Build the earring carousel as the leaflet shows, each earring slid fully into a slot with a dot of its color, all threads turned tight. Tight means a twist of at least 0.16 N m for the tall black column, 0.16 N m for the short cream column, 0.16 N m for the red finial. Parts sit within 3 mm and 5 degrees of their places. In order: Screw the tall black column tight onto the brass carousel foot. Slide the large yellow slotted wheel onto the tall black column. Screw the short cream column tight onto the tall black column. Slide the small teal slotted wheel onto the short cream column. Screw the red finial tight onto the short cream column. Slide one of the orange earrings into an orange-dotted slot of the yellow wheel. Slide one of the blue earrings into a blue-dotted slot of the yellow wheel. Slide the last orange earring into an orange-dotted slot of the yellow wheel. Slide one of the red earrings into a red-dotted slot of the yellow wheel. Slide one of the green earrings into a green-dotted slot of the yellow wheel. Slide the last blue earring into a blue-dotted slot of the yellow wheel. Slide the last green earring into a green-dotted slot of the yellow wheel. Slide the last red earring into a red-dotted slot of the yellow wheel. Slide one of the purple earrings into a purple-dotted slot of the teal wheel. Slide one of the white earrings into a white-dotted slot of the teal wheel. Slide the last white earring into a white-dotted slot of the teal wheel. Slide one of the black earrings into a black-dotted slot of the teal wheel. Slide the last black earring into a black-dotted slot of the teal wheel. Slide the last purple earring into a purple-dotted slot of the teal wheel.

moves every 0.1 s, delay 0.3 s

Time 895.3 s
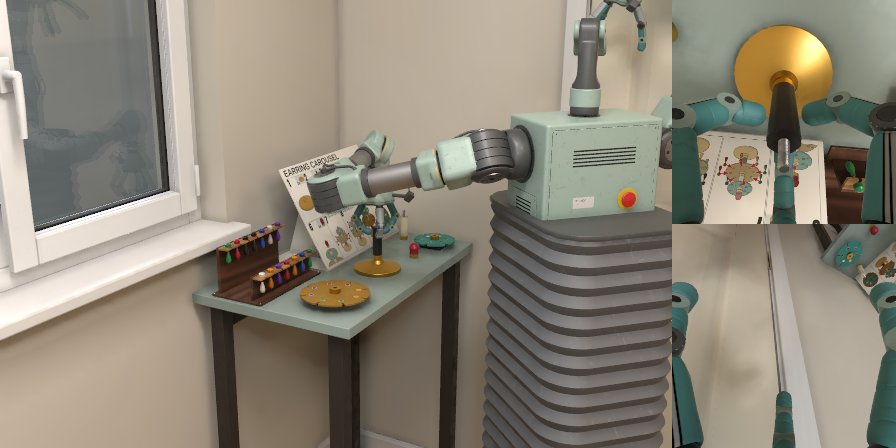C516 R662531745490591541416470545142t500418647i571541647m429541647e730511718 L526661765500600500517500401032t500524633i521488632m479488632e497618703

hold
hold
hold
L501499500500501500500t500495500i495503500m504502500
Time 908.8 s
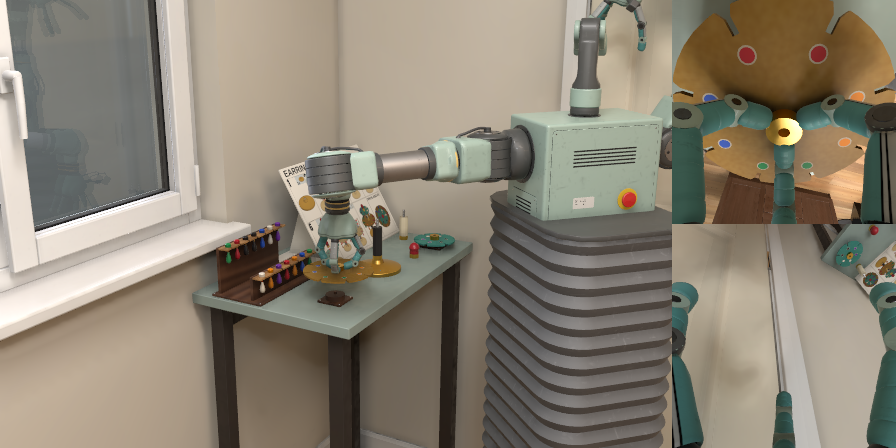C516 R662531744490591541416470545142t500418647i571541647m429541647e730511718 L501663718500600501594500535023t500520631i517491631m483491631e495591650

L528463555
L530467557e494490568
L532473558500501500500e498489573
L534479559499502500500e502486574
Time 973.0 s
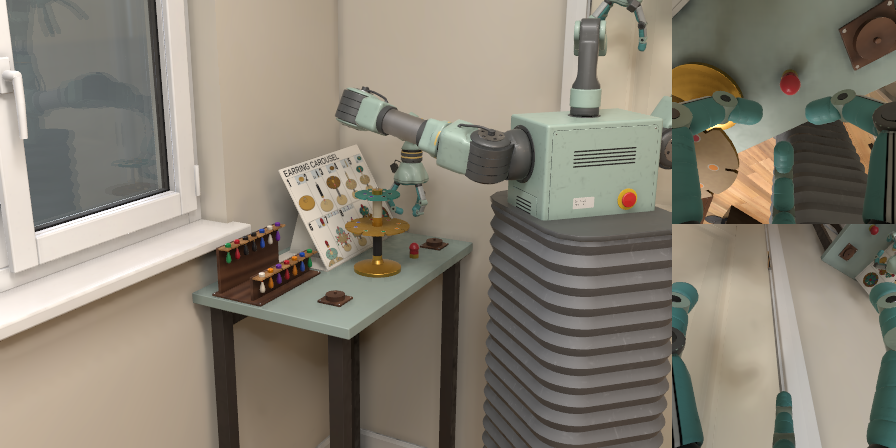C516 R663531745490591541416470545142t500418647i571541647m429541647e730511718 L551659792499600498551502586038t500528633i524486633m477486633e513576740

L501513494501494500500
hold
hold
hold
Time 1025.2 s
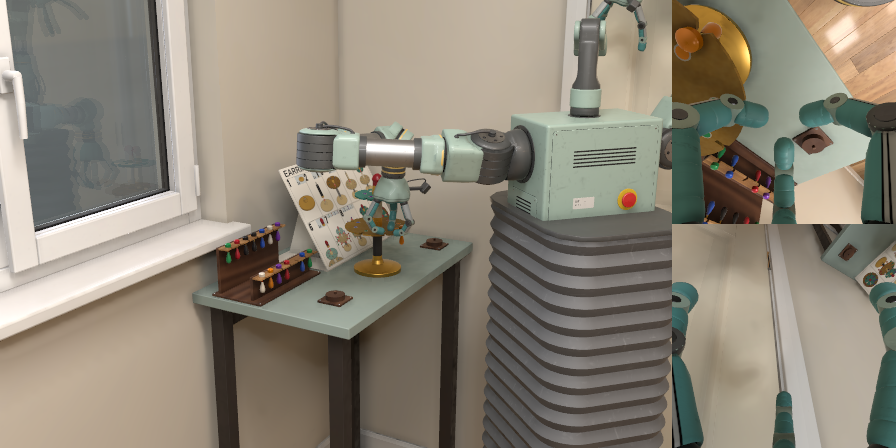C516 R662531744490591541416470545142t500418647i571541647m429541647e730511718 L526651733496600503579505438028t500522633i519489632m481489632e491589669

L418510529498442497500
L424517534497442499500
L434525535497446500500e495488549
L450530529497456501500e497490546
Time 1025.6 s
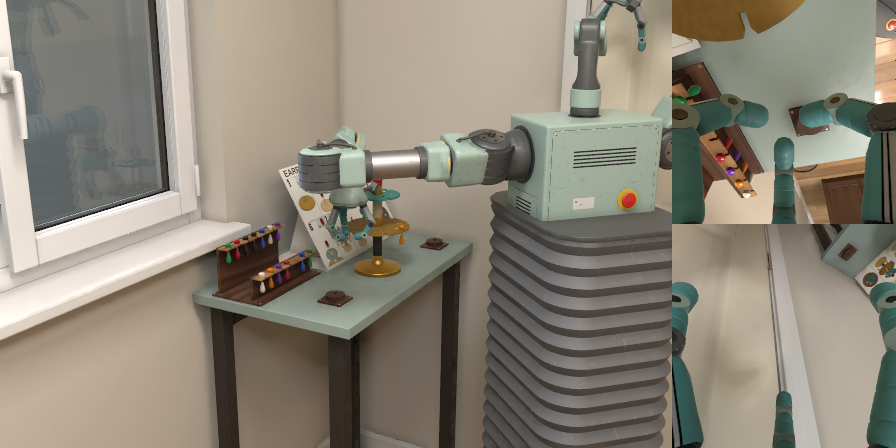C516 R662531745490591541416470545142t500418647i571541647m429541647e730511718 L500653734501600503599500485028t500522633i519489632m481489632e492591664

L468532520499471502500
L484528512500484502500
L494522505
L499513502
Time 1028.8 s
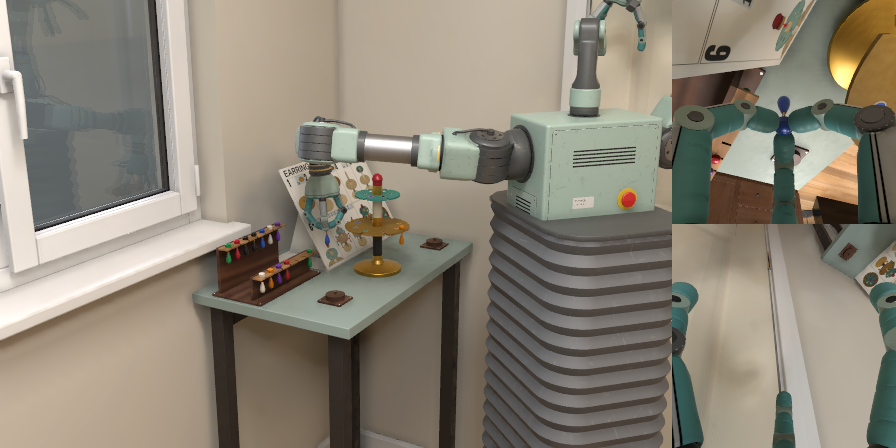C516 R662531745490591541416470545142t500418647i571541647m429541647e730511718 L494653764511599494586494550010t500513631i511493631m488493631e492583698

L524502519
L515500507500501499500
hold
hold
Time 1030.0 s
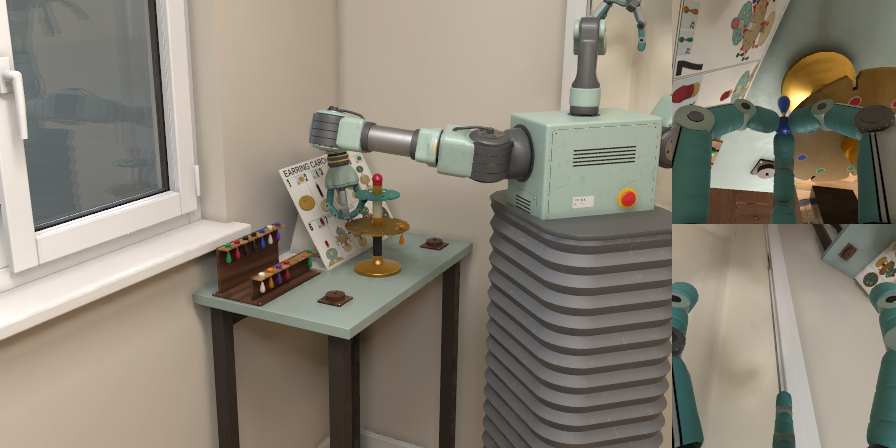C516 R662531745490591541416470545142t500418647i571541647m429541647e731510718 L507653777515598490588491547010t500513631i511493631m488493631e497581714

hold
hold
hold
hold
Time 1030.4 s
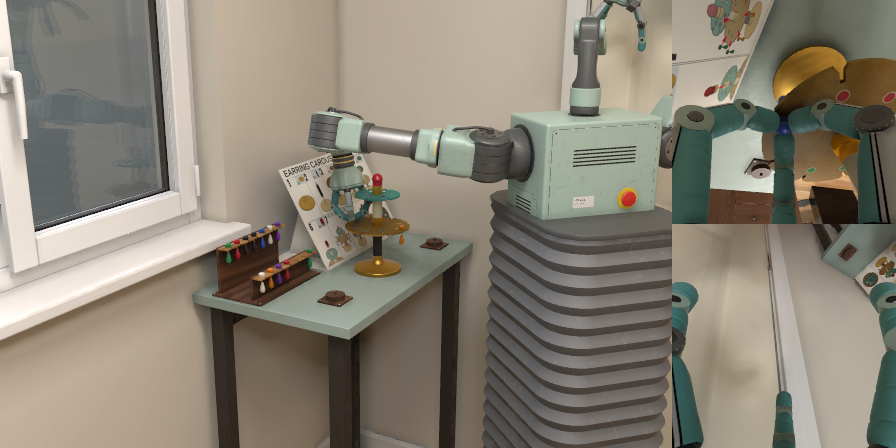C516 R662531745490591541416470545142t500418647i571541647m429541647e731510718 L510653775515598490588491547010t500513631i511493631m488493631e496581712

Lt500498499i496502498m504502498
Lt500501500i499500500m501500500
Lt500502500i501499500m499499500
Lt500503500i502499500m498499500
Lt500503499i503498499m497498499
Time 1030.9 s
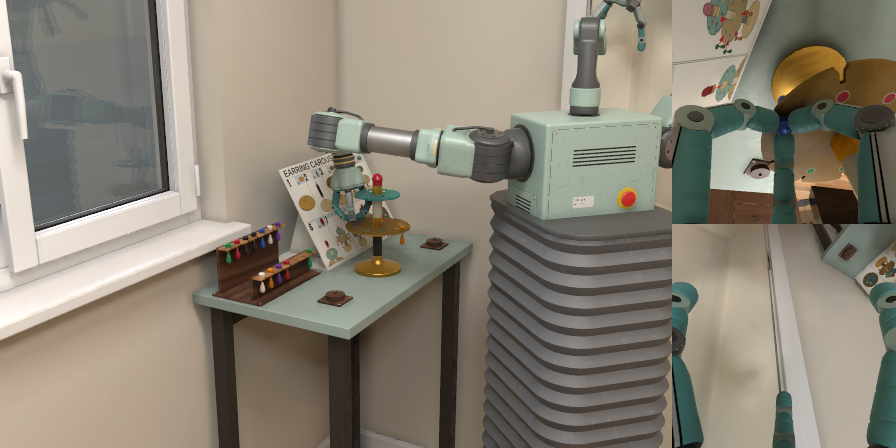C516 R662531745490591541416470545142t500418647i571541647m429541647e730510718 L510653775515598490588491547011t500513632i511493632m488493632e496581712

Lt500506500i506496500m494496500
Lt500506501
Li505498501
Lm498499501
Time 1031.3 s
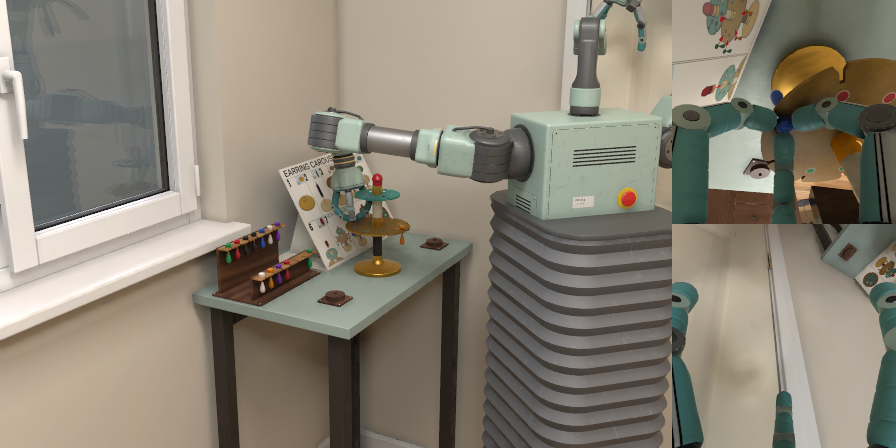C516 R662531745490591541416470545142t500418647i571541647m429541647e730510718 L510653775515598490588491547018t500517631i514491631m485491631e496581712

Lt500501500
L501496499
L499491500
L492488500500499500500
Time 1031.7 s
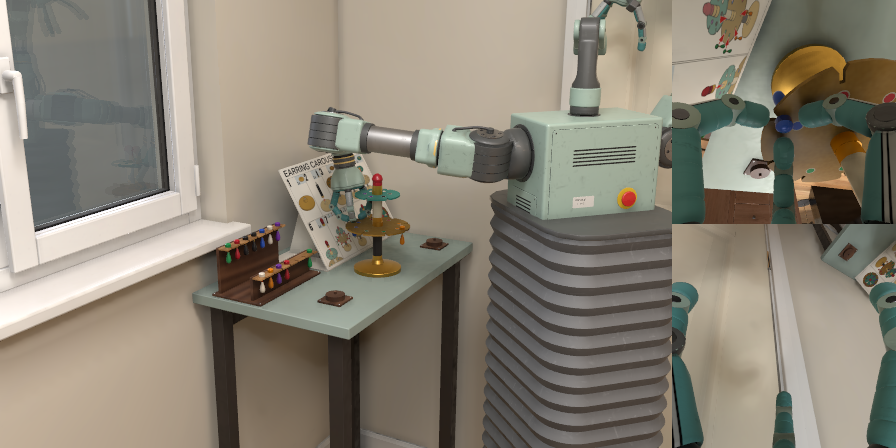C516 R662531745490591541416470545142t500418647i571541647m429541647e730510718 L510653775515598490588491547027t500522633i519489632m481489632e496581712

L481488498500498501500
L469491489500496502500
L460495472501495504500
L455499456501495505500
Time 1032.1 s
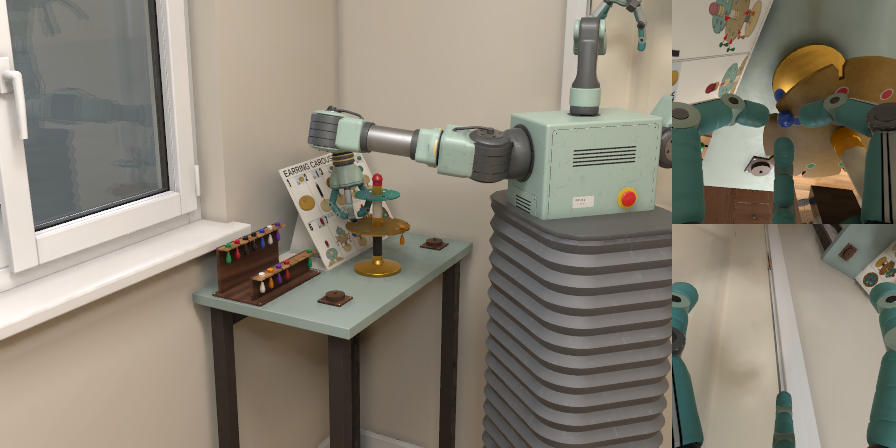C516 R662531745490591541416470545142t500418647i571541647m429541647e730510718 L508651776515598490588491547028t500522632i519489632m481489633e496580712

L453503442502496505500
L453504435503498505500
L452506431503500505500
L452508431503501505500
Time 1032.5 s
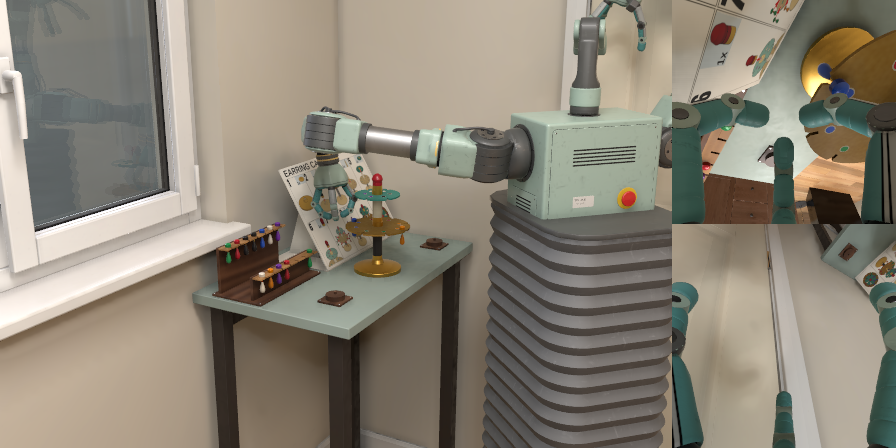C516 R662531745490591541416470545142t500418647i571541647m429541647e731510718 L494650765511599492585494552028t500522632i519489632m481489633e493581700

L451510430503501505500
L451512431503502505500
L451512431503502505500
L455515435502502504500
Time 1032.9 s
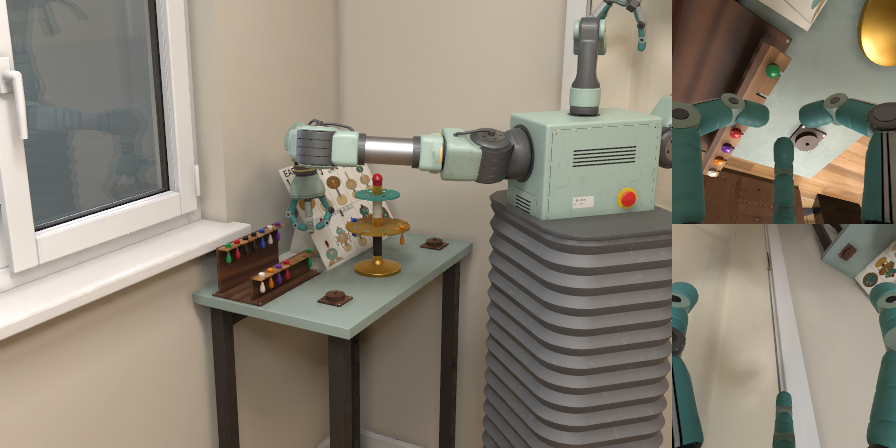C516 R662531744490591541416470545142t500418647i571541647m429541647e731510718 L478653744507600496586497551028t500522632i519489632m481489633e490586678

L460520443502501504500
L471525457501501503500e507514474
L482528474e505511487
L492526487e501507497
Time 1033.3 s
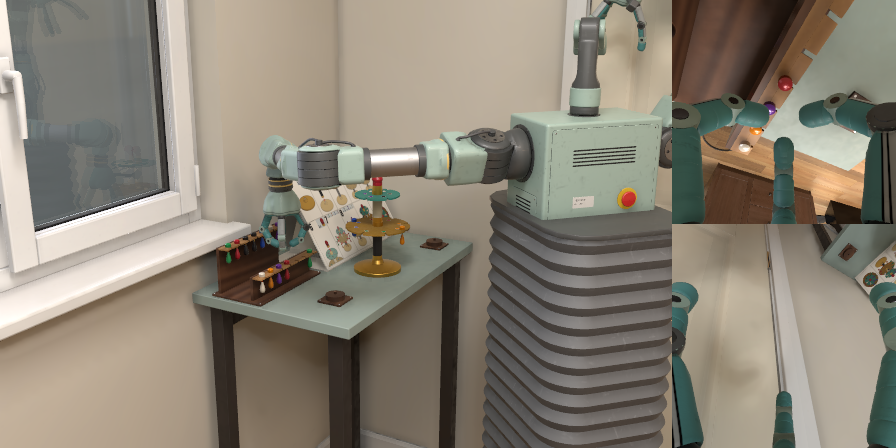C516 R662531744490591541416470545142t500418647i571541647m429541647e731510718 L463658723502600499587499550028t500522632i519489632m481489633e492592661

L497519495e500502501
L500511498e500499501
L501505499
hold
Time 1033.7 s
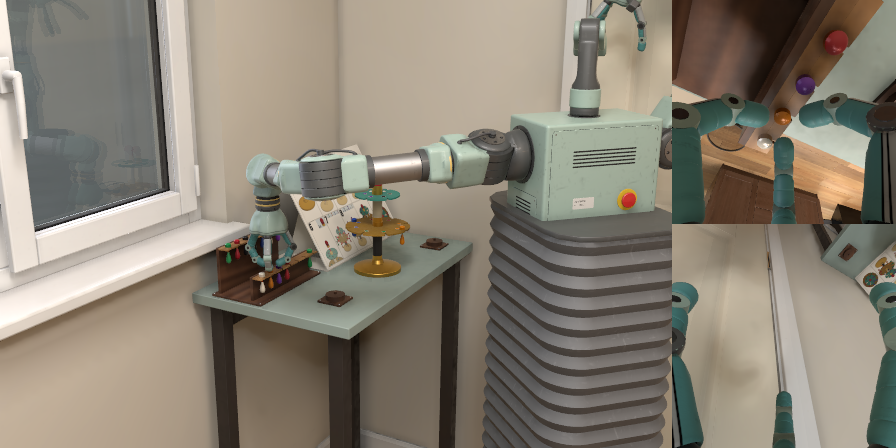C516 R662531745490591541416470545142t500418647i571541647m429541647e730511718 L458667716501600499587500549028t500522632i519489632m481489633e493595657

hold
Lm499500500
hold
Lt500496500i497501500m503502500
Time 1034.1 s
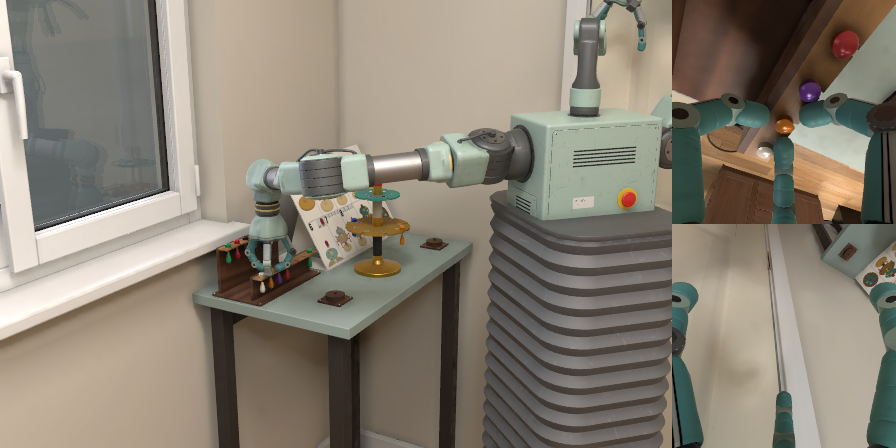C516 R662531745490591541416470545142t500418647i571541647m429541647e731511718 L458669716500600499587500549028t500522632i519489632m481489632e493595658

Lt500495501i496502501
Lm504502501
Lt500496501i496502501m504502501
Lt500497500i496502500m504502500
Lt500496500i496502500m504503500
Lt500496500i496502500m504503500
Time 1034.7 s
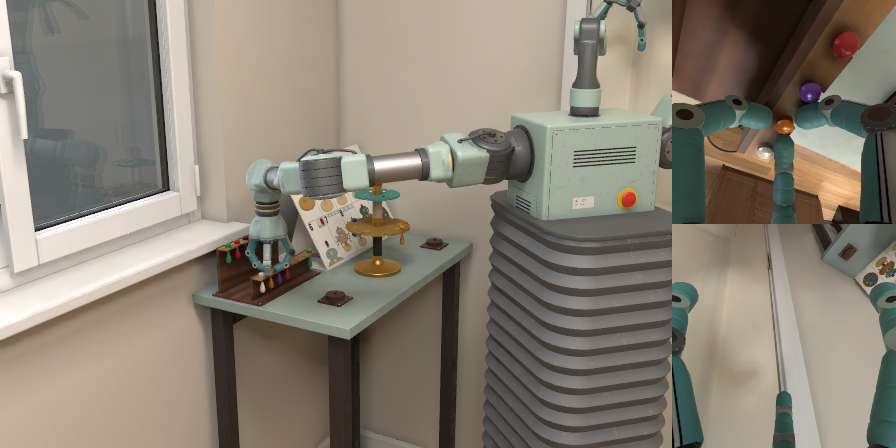C516 R662531745490591541416470545142t500418647i571541647m429541647e730511718 L458668717500600499587500549020t500517633i516491632m484491633e493595658

Lt500496500i496502500m504503500
Lt500500499i498501499m502501499
Lt500498497i495503496m505503496
Lt500495495i492505493m508505493
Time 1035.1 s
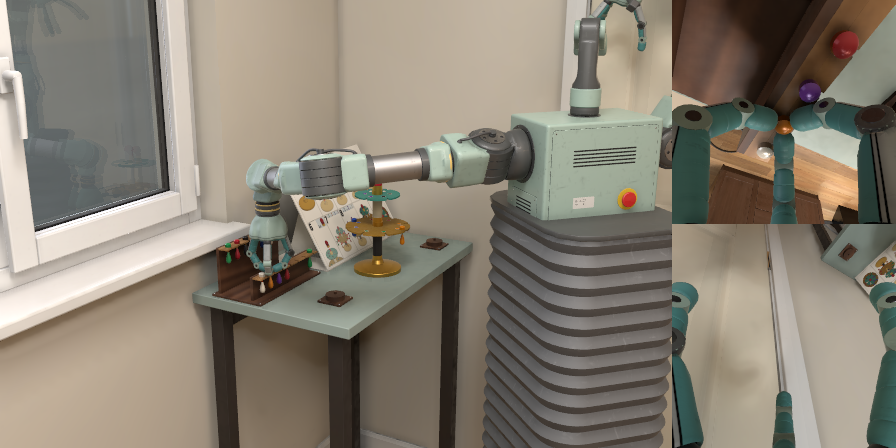C516 R662531745490591541416470545142t500418647i571541647m429541647e730511718 L458668716500600499587500549012t500514633i512493633m488493633e493595658

L502499499
Lt500495497
Li493504496
hold
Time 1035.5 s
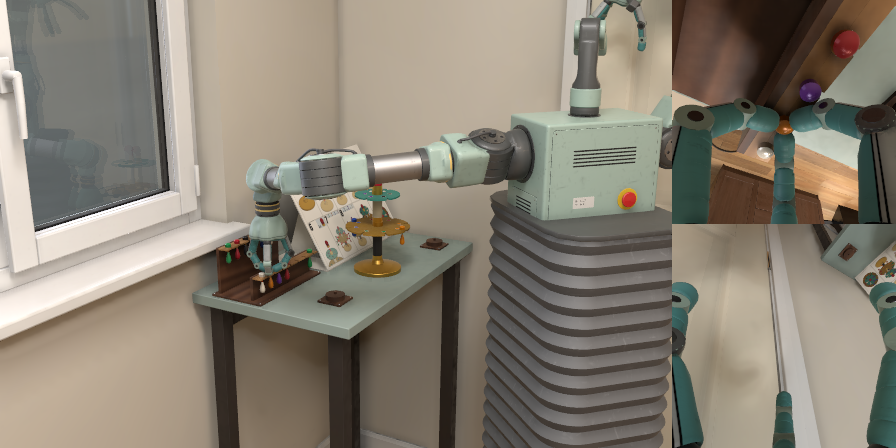C516 R662531745490591541416470545142t500418647i571541647m429541647e730511718 L458669716500600499587500549010t500513631i511494631m489494631e493595658

hold
hold
hold
hold
hold
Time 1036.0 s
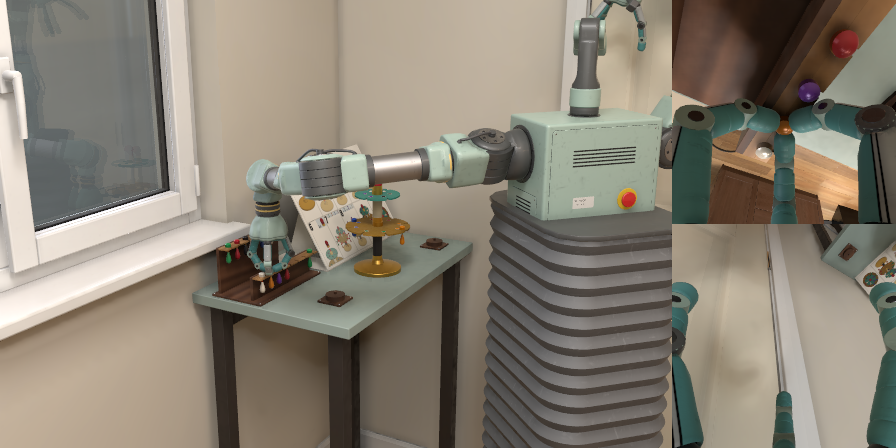C516 R662531745490591541416470545142t500418647i571541647m429541647e730511718 L458669716500600499587500549010t500513631i511494631m489494631e493595658

hold
L501494499
L502491499
L507491496
L515493492
L528494488500502501500
L541493487500505501500
L556488491500510501500
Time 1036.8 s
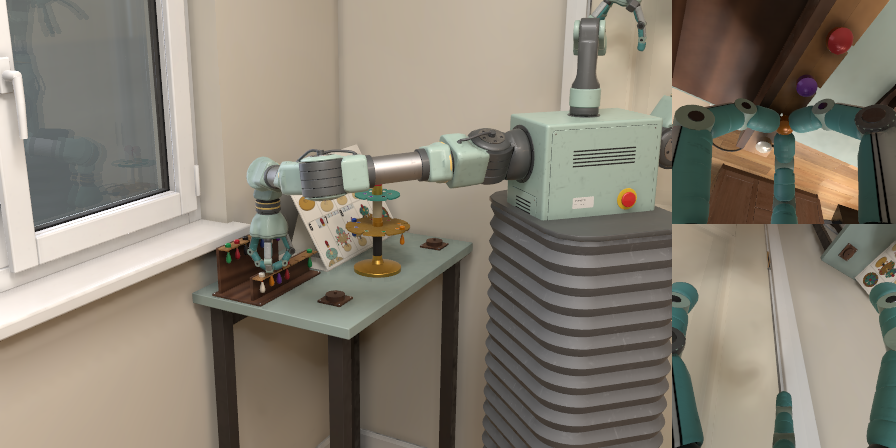C516 R662531745490591541416470545142t500418647i571541647m429541647e730511718 L459667716500600499587500549010t500513631i511494631m489494631e494596656

L569484498499515501500
L577481505498519501500e505503488
L581480512498521501500
L581480517497522500500
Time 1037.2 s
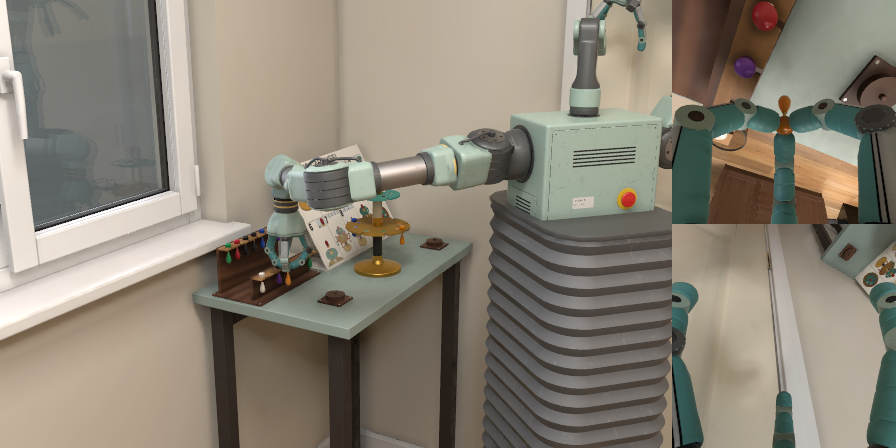C516 R662531744490591541416470545142t500418647i571541647m429541647e731511718 L474664713499600499591501542010t500513631i511494631m489494631e497598647

L581481520497522500500
L580482523496521500500
L580483526496519500500
L578484529497516501500
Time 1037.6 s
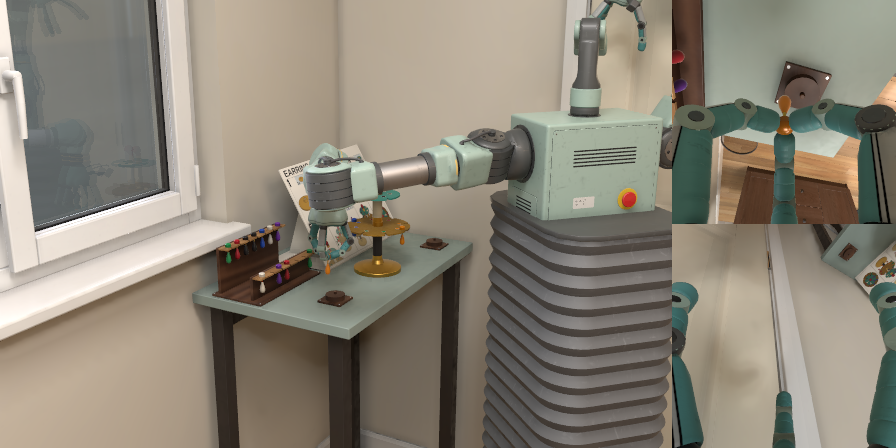C516 R662531745490591541416470545142t500418647i571541647m429541647e730511718 L499658717497600497598503519010t500513631i511494631m489494631e496597649

L577485532497513501500e488470588
L575486537498509502500e496467603
L572486542498505503500
L566488549500500504500
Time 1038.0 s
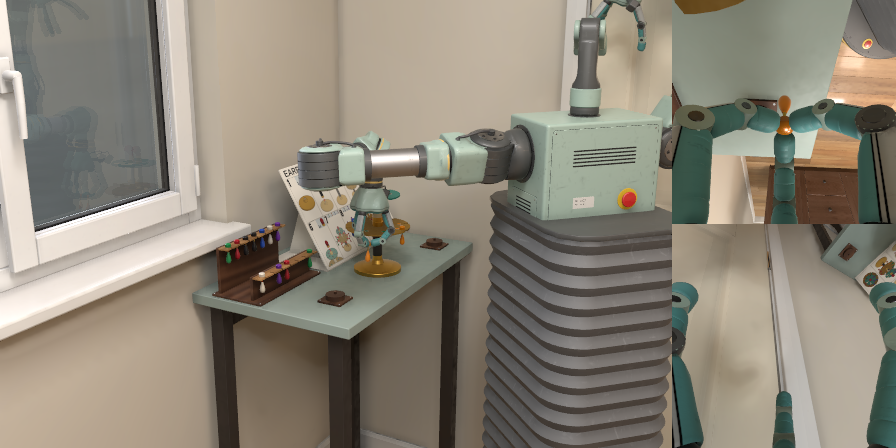C516 R662531745490591541416470545142t500418647i571541647m429541647e730510718 L524654726495600494600505500010t500513631i511494631m489494631e491589670

L559492555501495505500
L548496564503490506500
L535501571504486506500
L518504571505483506500
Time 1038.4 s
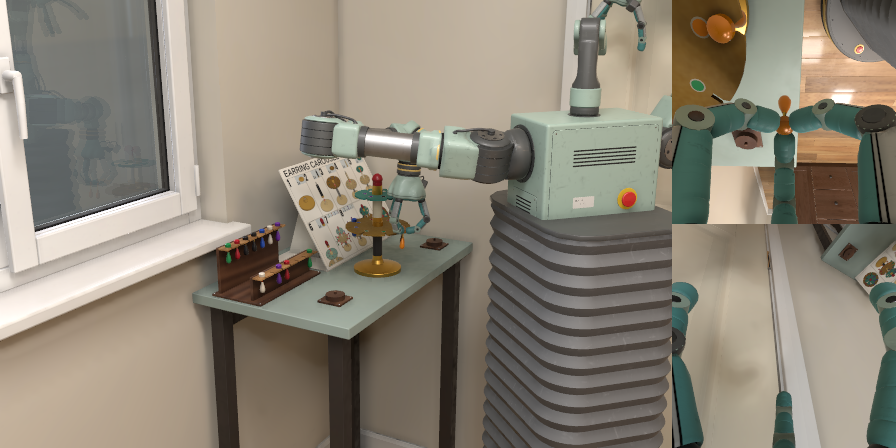C516 R662531745490591541416470545142t500418647i571541647m429541647e730510718 L545650741490599493599510497010t500513631i511494631m489494631e494580705

L502506565505483505500
L490506547504487504500
L484504529503491502500
L487502513
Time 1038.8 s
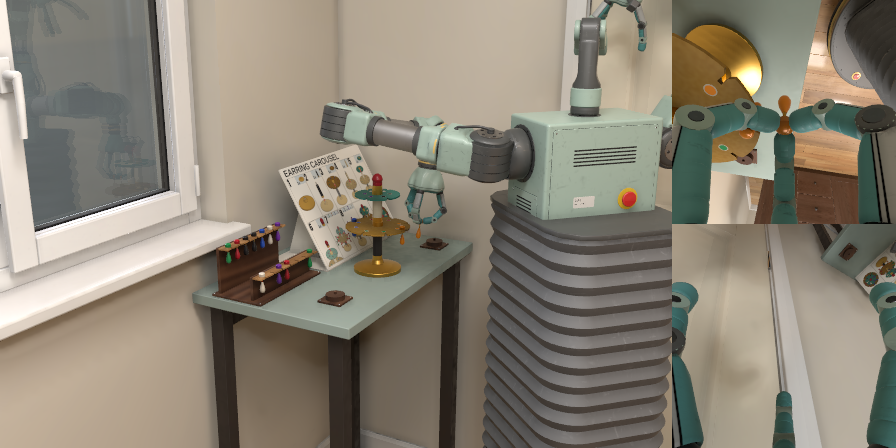C516 R663531745490591541416470545142t500418647i571541647m429541647e730510718 L553651763484599494598517514010t500513631i511494631m489494631e505579729

hold
hold
L500499499501500501500
hold
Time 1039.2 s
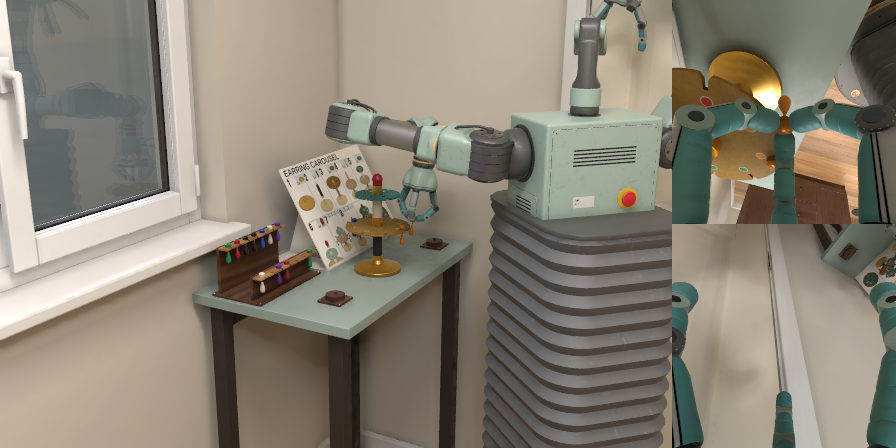C516 R662531745490591541416470545142t500418647i571541647m429541647e730510718 L549652770483598495596518522010t500513631i511494631m489494631e506579730

Li493505495m507503496
hold
L498499499
L494499498
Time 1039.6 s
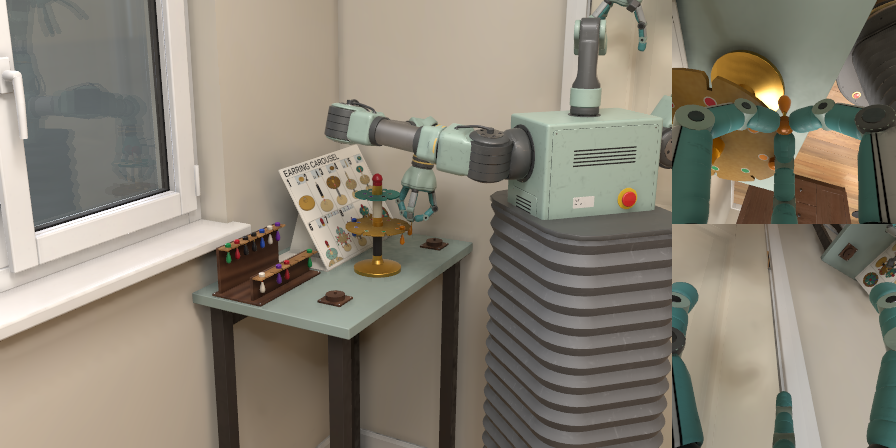C516 R663531745490591541416470545142t500418647i571541647m429541647e730510718 L549653771482598496596518522010t500513631i511494631m489494631e506579730

L490500497
L487500496
L487500496
L489500497
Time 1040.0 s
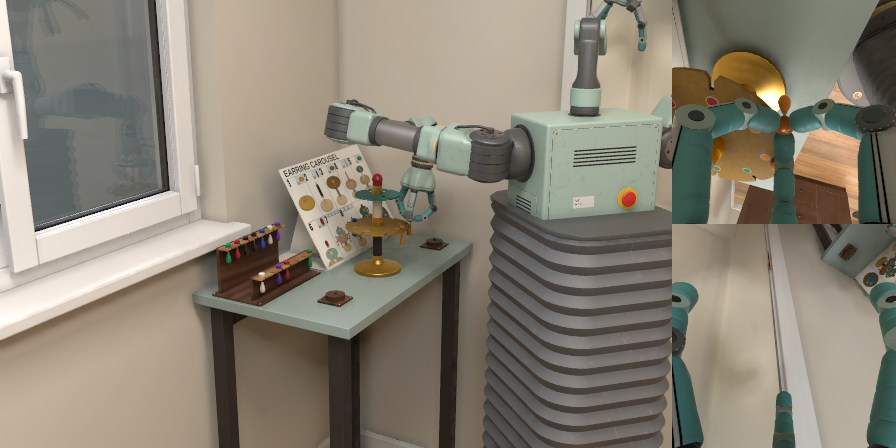C516 R663531745490591541416470545142t500418647i571541647m429541647e730510718 L547653770482598496596518522010t500513631i511494631m489494631e505579729

L492500497
hold
hold
hold
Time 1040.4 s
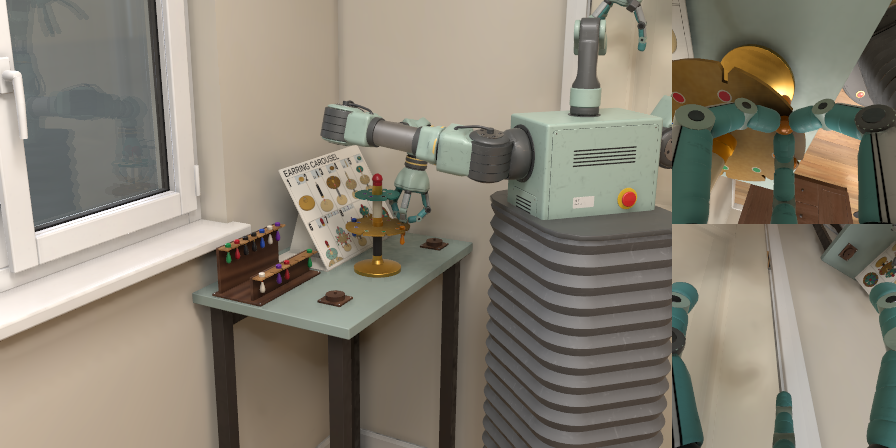C516 R662531745490591541416470545142t500418647i571541647m429541647e730510718 L544653769482598496596518522010t500513631i511494631m489494631e503580726

hold
hold
L500499499
hold
hold
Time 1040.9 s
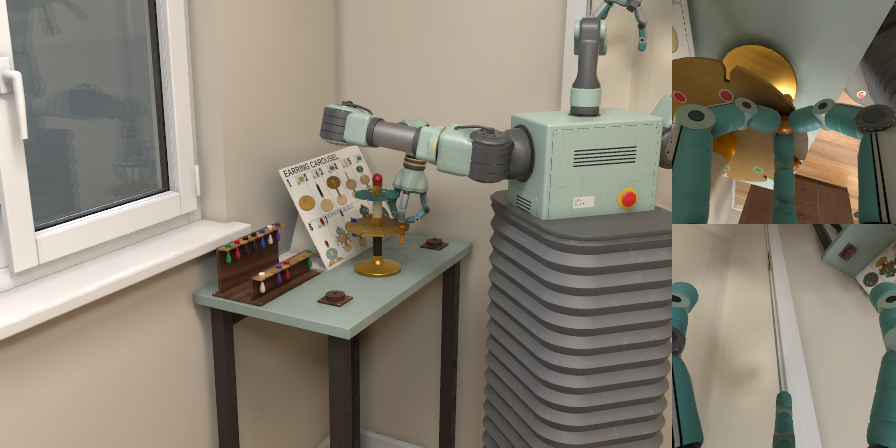C516 R663531745490591541416470545142t500418647i571541647m429541647e730510718 L543653769482598496596518522010t500513631i511494631m489494631e503580726

Lt500498499i496502498m503502498
Lt500500501i499500500m501500500
Lt500502500i501499500m499499500
Lt500503500i502499500m498498500
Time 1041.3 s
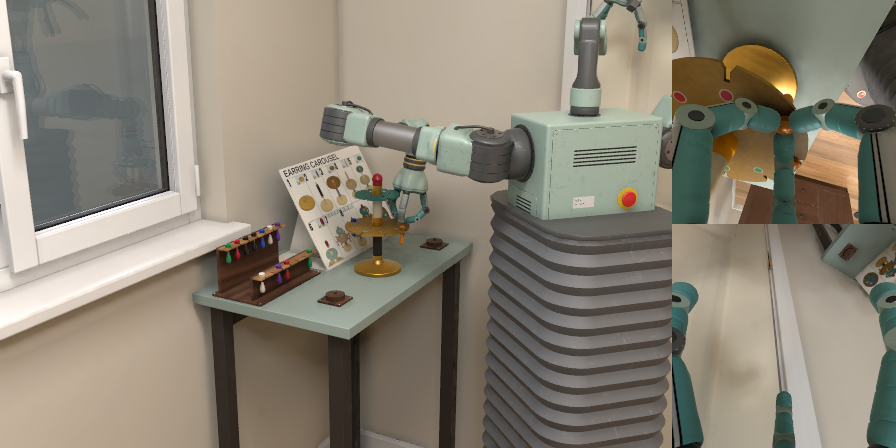C516 R663531745490591541416470545142t500418647i571541647m429541647e730510718 L543653769482598496596518522010t500514631i511494631m489494632e503580726

Lt500504499i503498499m497498499
Lt500507500i507496500m494496500
Li506496500m494497500
Lt500504501m495498501
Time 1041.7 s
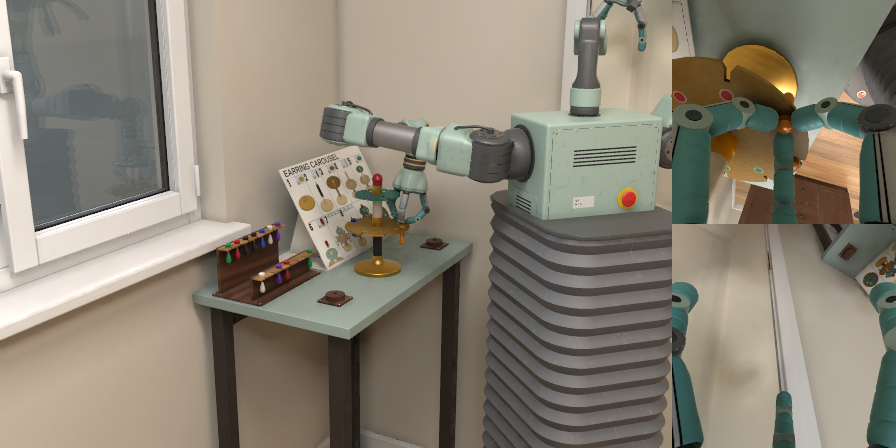C516 R662531745490591541416470545142t500418647i571541647m429541647e730510718 L543653769482598496596518522015t500517632i513493632m487492632e503580726

Li502498501
Lm499499501
L501496499
L503491499
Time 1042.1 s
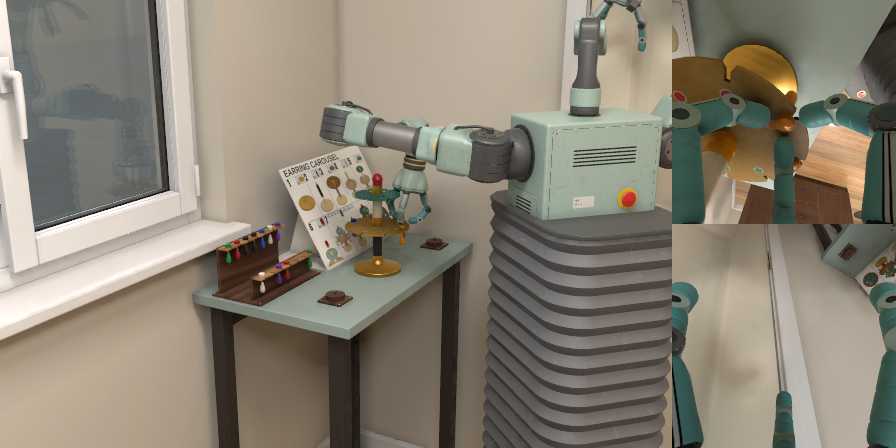C516 R663531745490591541416470545142t500418647i571541647m429541647e730510718 L543653769482598496596518522028t500522632i519489632m481489632e503580726

L510484498500502500500
L520477495500506500500
L526467486500511500500
L526457473500516500500
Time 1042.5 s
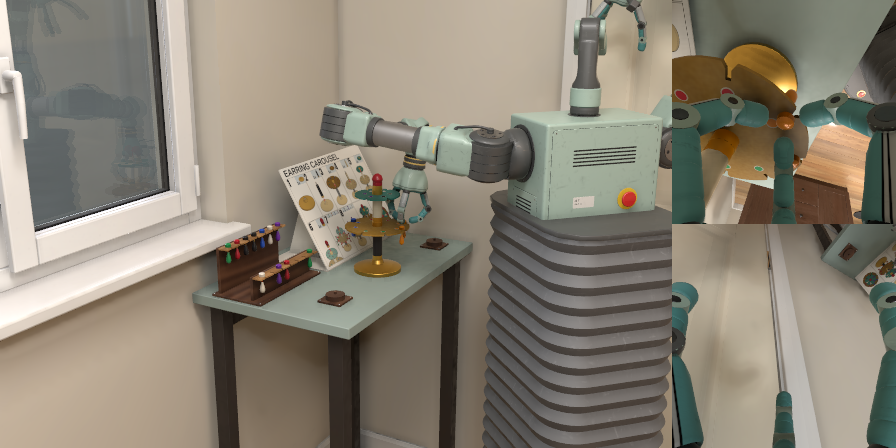C516 R662531745490591541416470545142t500418647i571541647m429541647e730510718 L544652769482598496596518522028t500523632i519489633m481489633e503579726

L515452461500517500500
L498453452501514500500
L477462448502507499500
L458473448503499498500
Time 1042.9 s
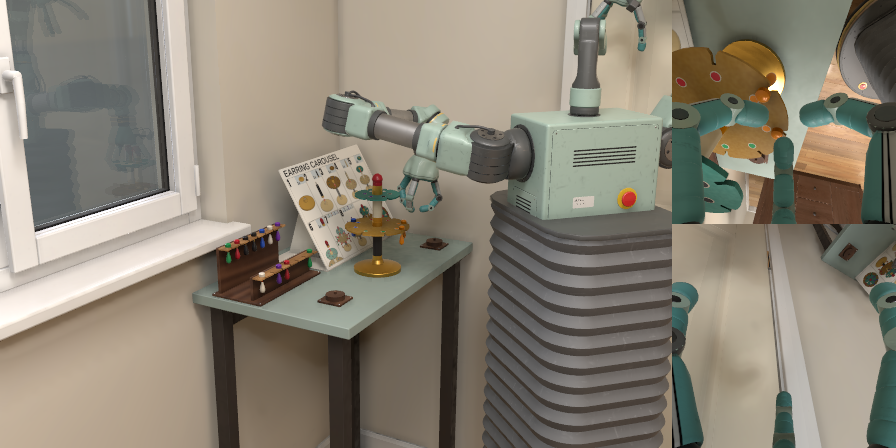C516 R663531745490591541416470545142t500418647i571541647m429541647e730510718 L551640763482598499598518508028t500523632i519489633m481489633e504571725

L443485452504492497500
L434497458503487496500
L429508466503485496500
L426517473502485495500
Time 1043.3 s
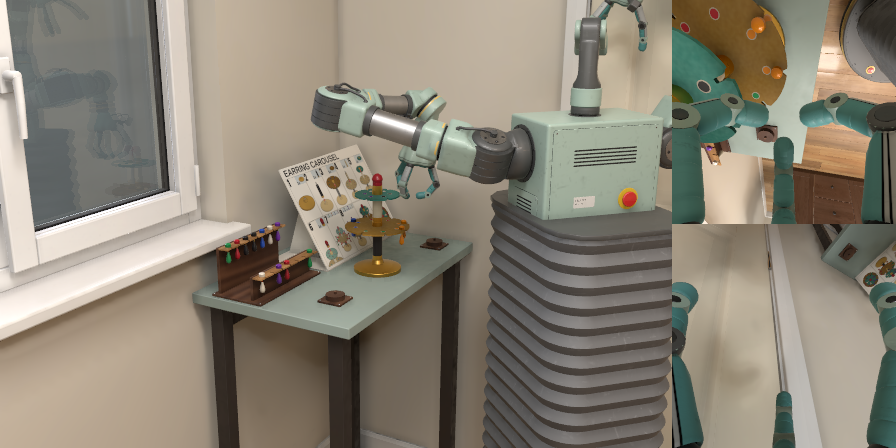C516 R663531745489591541416470545142t500418647i571541647m429541647e730510718 L541630748483599503599516505028t500523632i519489633m481489633e495569703

L424525478501485495500
L422531483500485495500
L421535486500486496500
L421536488499487496500
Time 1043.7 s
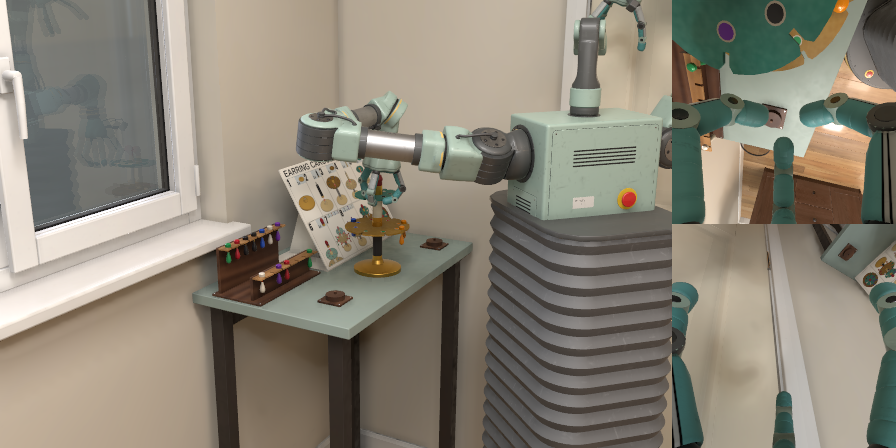C516 R662531745490591541416470545142t500418647i571541647m429541647e730510718 L518634738489599504597510521028t500523632i519489633m481489633e491582675

L421538489499487496500
L422539490499487496500
L426541491499488496500
L434543492499489497500
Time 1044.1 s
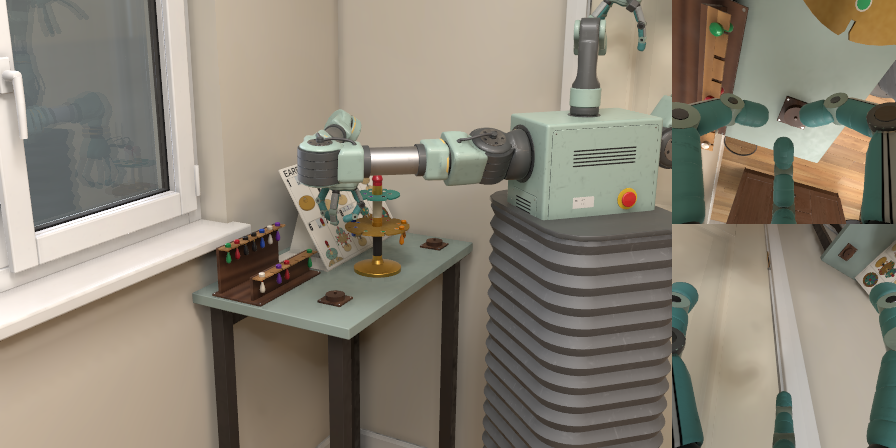C516 R662531745490591541416470545142t500418647i571541647m429541647e730510718 L493645734495600501593504535028t500523632i519489633m481489633e492591663

L449542494499492498500
L467539497500494499500
L484530499
L494521499
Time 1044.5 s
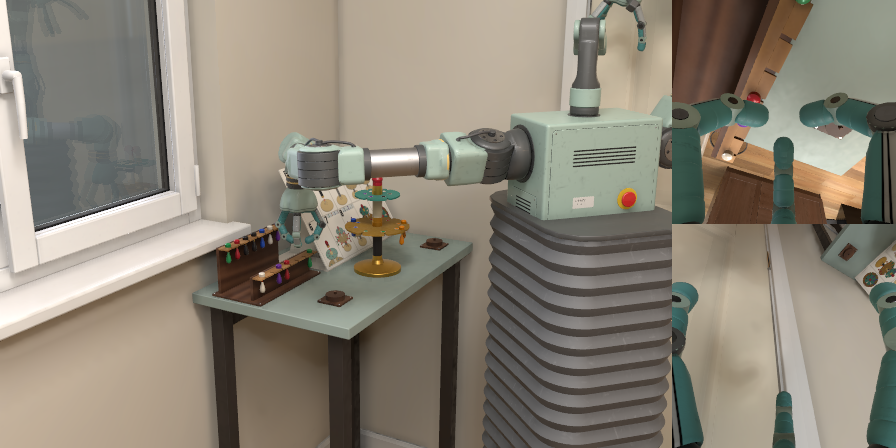C516 R662531745490591541416470545142t500418647i571541647m429541647e731511718 L471659731500600500588500547028t500523632i519489633m481489633e492591665

L499512500
hold
hold
hold
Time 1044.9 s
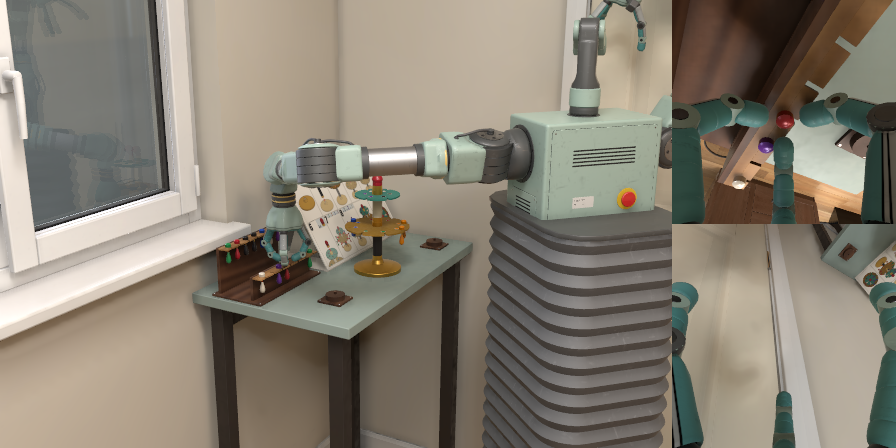C516 R662531745490591541416470545142t500418647i571541647m429541647e731511718 L467668731501600500587500549028t500523632i519489633m481489633e491591668

hold
L502500499t500495500i497502500m503502500
L503499500i496503500m504503500
Lt500495500
Lt500496500i496502500m504502500
